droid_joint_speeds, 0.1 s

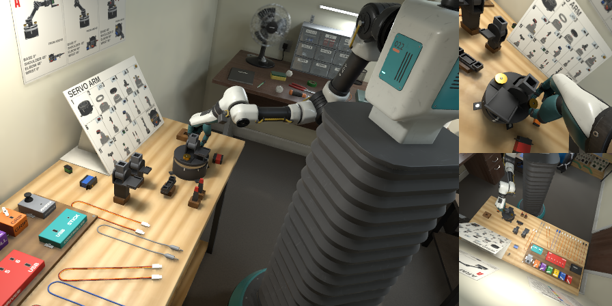R joints -7 19 96 -3 -58 36, 408 -391 96, 0 -3 -100, 89 -46 2, 9, tips 11 29 125, 19 62 126, 7 45 69, -10 42 62, -21 40 56. Torso joints 450. Base. Camera 687 617 758, -32 -77 -55, -95 27 17

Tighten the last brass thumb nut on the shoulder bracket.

[0.00, 0.00, 0.00, 0.00, 0.00, 0.00, 1.00, -0.010, -0.071, 0.011, -0.015, 0.067, 0.016, 0.000, 0.000, 0.000, 0.000, 0.000, 0.000, 0.000, 0.000, 0.000, 0.000, 0.000, 0.000, 0.00]
